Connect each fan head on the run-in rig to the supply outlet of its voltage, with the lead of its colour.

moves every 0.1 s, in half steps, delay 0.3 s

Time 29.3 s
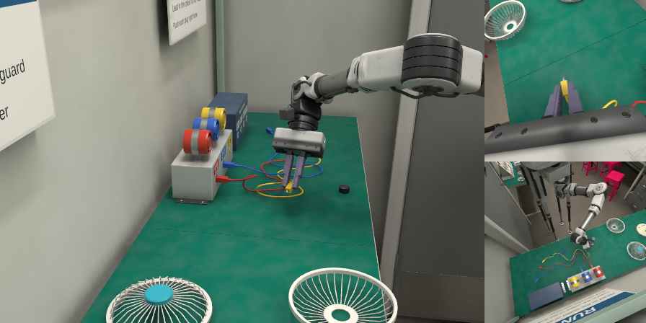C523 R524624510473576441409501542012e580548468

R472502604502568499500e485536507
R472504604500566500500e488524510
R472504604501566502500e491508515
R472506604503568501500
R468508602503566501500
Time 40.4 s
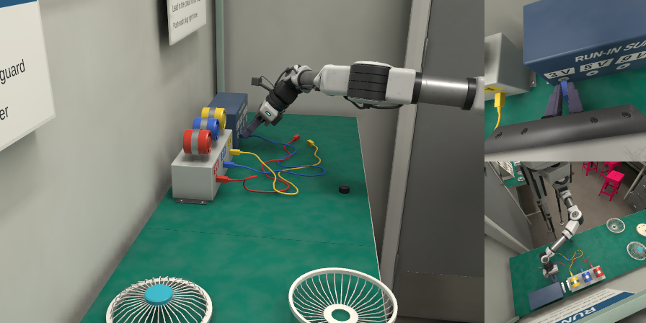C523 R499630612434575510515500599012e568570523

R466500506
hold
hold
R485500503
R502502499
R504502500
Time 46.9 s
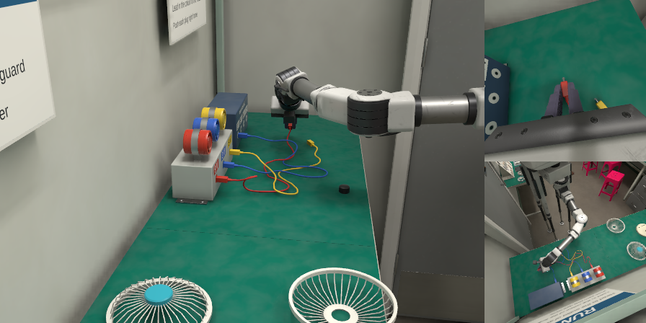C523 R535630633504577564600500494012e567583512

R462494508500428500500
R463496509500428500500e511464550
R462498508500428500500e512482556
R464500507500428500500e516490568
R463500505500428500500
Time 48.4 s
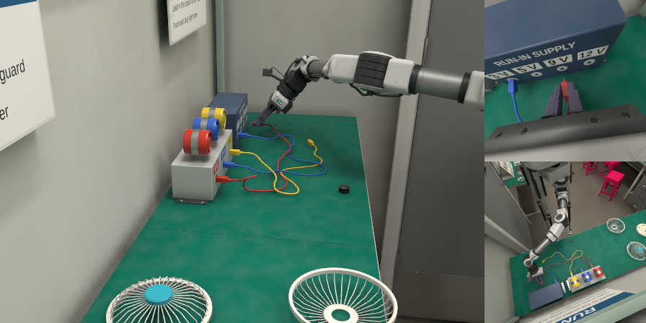C523 R510630638436576510515500599012e577570548

R484504505500500504500
R482504505500500504500
R482502502
R482500502
R483500504
R482498505
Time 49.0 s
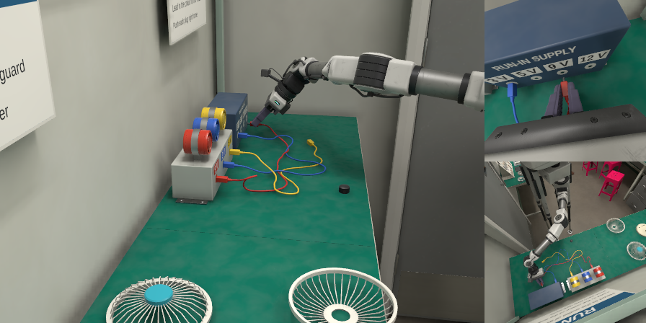C523 R507630638435575510515500599012e578571550

R481498503
R474500505
R470500505
R466500506
R464500507
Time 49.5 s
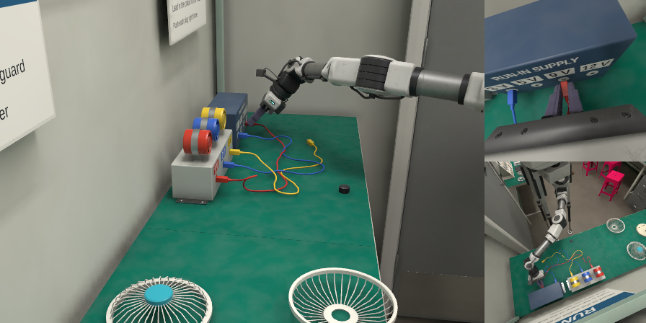C523 R504630639435576509514500599012e580573553

hold
R464500507
R463500505505502508500
hold
hold
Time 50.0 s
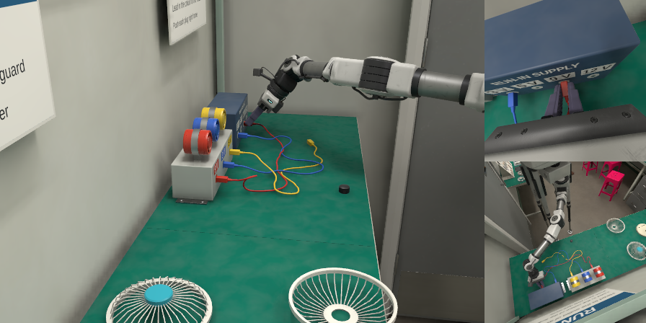C523 R503630639437577508514502599012e582575556

R483500504
R500502500
R504502500
hold
hold
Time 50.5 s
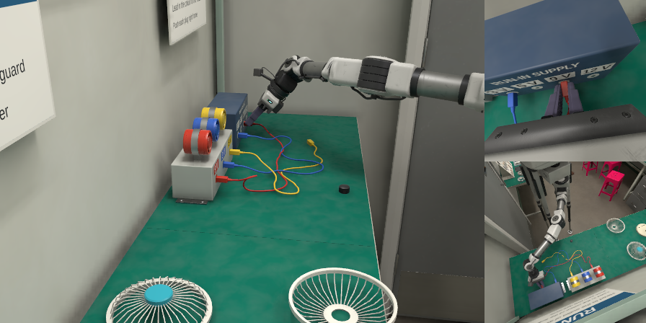C523 R503630639436576509515501599012e581574555

R503500501500500500518
hold
R503500501
hold
hold
hold
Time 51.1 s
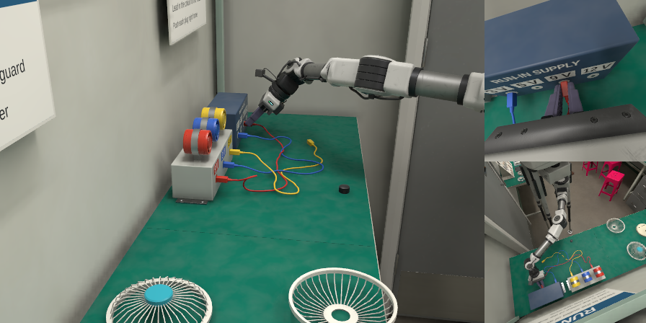C523 R503630639434574510515500599012e579573552

R502498499
R514484496
R528470492499504498500
R544460483501516497500
R558462475501528497500
R569468467501544497500
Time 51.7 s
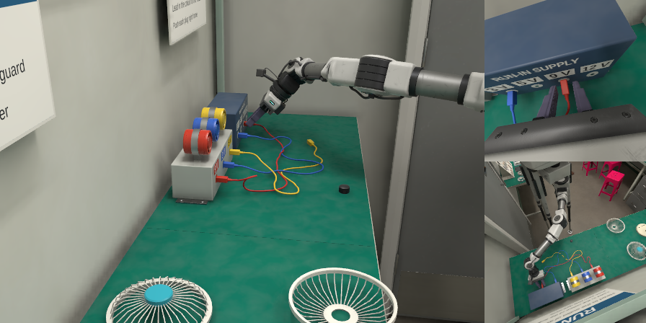C523 R504629639434574510515500599030e579572551

R579476461499554498500
R585484455498562497500e478454374
R589490450500564496500
R588496448500564496500
R586502449501564497500
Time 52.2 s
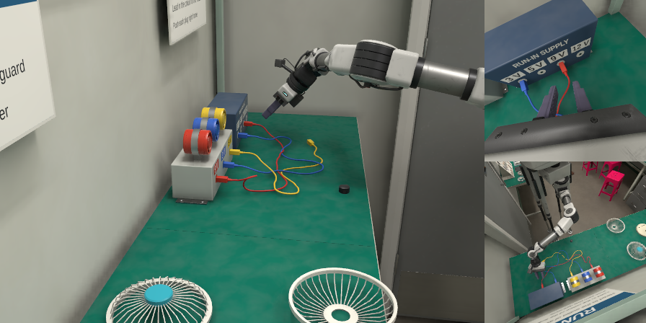C523 R519620632440575528542500591030e571560529

R582504454499562498500
R579508456499556498500
R571514462499544498500
R559522467501532497500
R540528481501518497500
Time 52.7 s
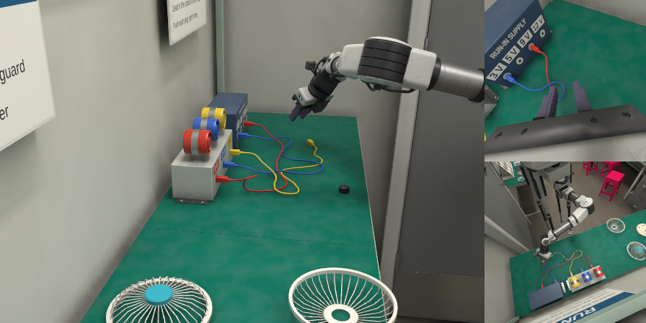C523 R543620619467576556586501551030e570554497

R523532492e498512494
R512522500
hold
hold
hold
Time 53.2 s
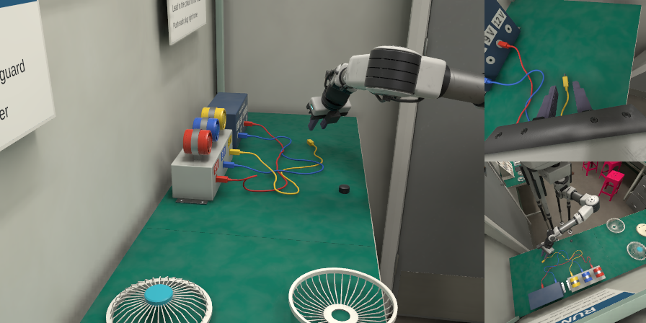C523 R554625613479576561594500533030e570556490

R493512514500502500500
R486524526500506500500
R482536531500508500500
R484540527498508501500
R489542519
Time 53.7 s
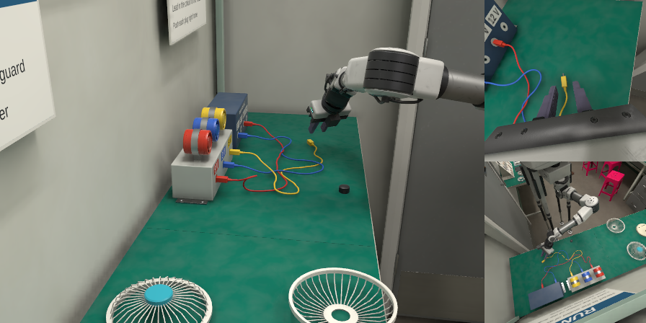C523 R554628615479576561595500532030e570557491

R494536513500502500500
R496530505
R499522503500502500470
R500512500
R500506500500500500500
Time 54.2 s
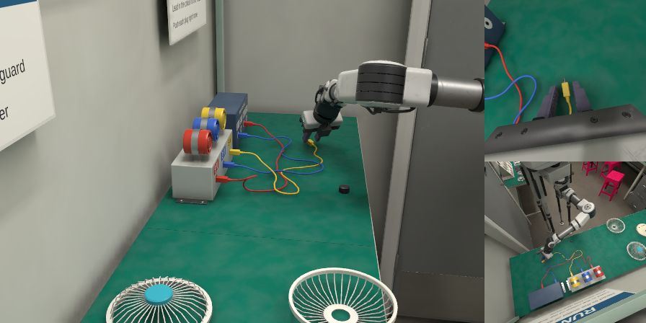C523 R550638620482577561596500528030e567566498

hold
hold
hold
hold
hold
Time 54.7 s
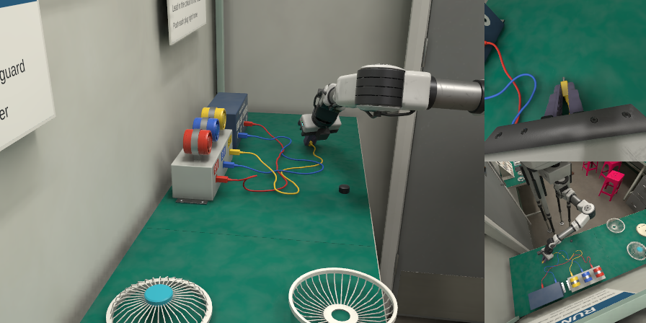C523 R549639620482577562596501528012e567566498

R504484502499498498500
R499462503499494498500e504470502
R483444504500480500500
R472446504500466500500
R451458505500452500500
R436468508500442500500
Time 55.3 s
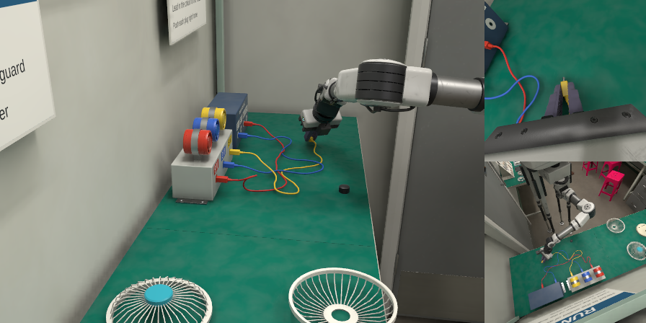C523 R549634620480577561595500531012e568564498

R427480509498438501500
R426488507499438503500
R423496507499438503500e504498569
R425502505499438503500
R429506508498440501500
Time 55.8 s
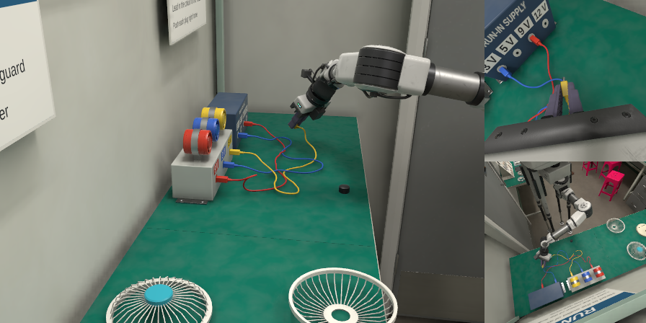C523 R535625622456577546571500570012e568559506

R433512507500444500500
R438514507500454500500
R444516505499466503500
R456518505499480503500
R466518506
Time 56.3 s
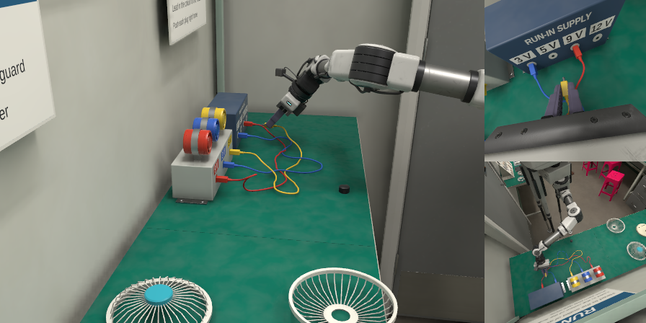C523 R517626624439577518527500596012e570561525

R481512503
hold
hold
hold
R491500501499500503500
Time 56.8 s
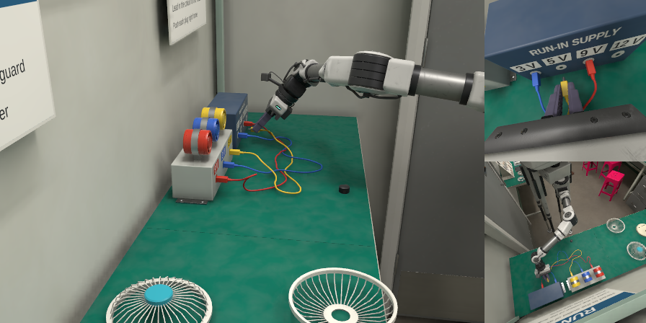C523 R508630625436577510515500599012e572567534

R482500502500500504500
R479500501
R482500502
R483500504
R483500504
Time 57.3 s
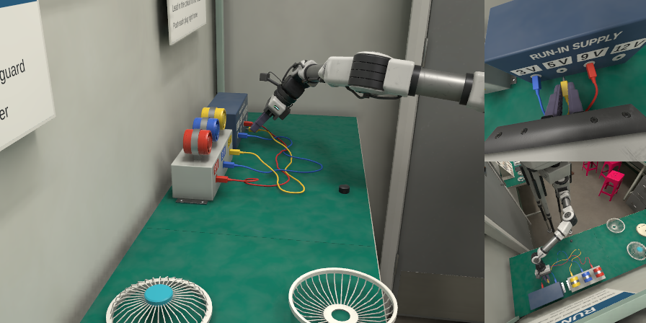C523 R506630625435575510515500599012e572567535

R482500502
R481500503
R476500504
R473500506
R472500504
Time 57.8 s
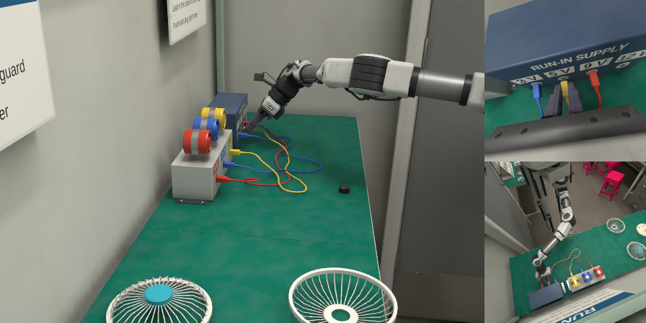C523 R502630625435576510515500599012e572569537

R466500506
hold
R466500506503502508500
hold
hold
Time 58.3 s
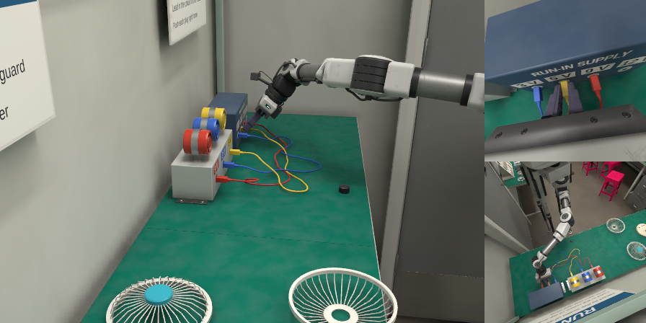C523 R501630625437577508514501599012e573570539

R485500503504502507500
R500502500
R503502498
hold
hold
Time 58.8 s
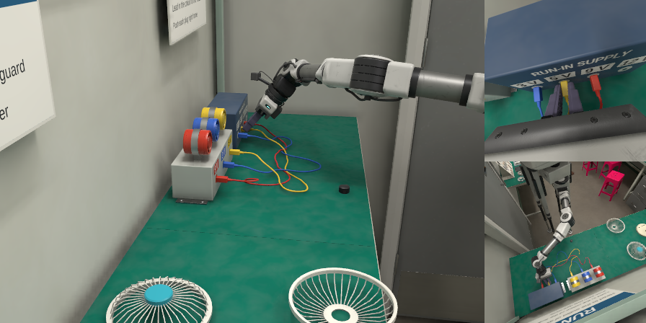C523 R501630625436576509514501599012e573570539

R502500499500500500518
hold
hold
hold
hold
hold
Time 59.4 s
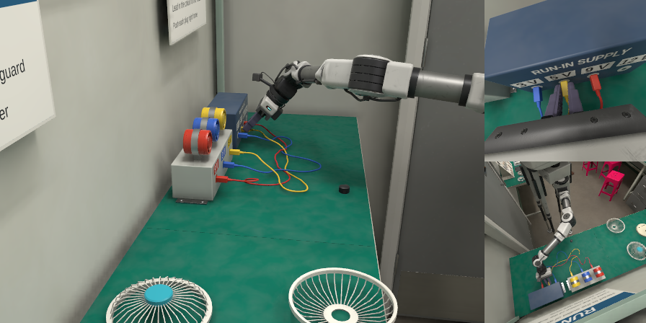C523 R501630625434575510515500599012e572569537

hold
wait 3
R503498501
R513484499
R527466497
R543446493
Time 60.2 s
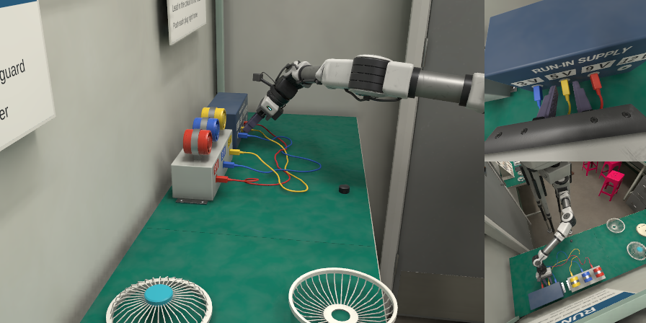C523 R501630625434575510515500599030e572569537

R558434491
R572426489
R575426487e505436475
R569434489
R558444491499498498500
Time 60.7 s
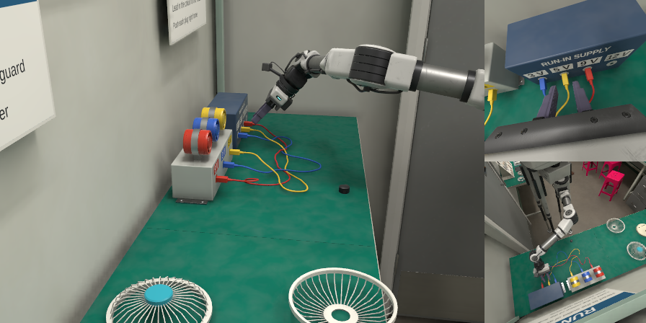C523 R509620624434575510515500599030e572562532

R546460494
R533470496
R518484495
hold
hold
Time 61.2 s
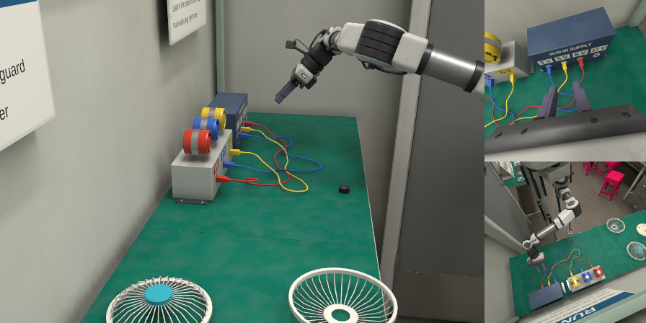C523 R527604622434575510515500599030e573548526

hold
hold
hold
hold
hold
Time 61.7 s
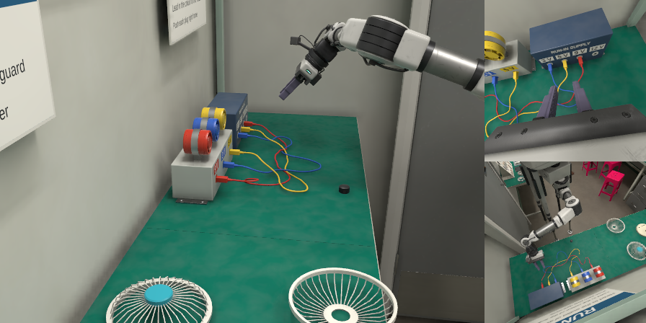C523 R528603621435575510515500599030e574547526

hold
hold
hold
hold
hold
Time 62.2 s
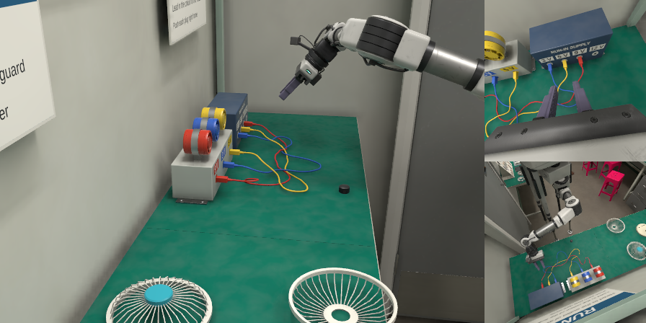C523 R528603621435575510515500599030e574547526

done
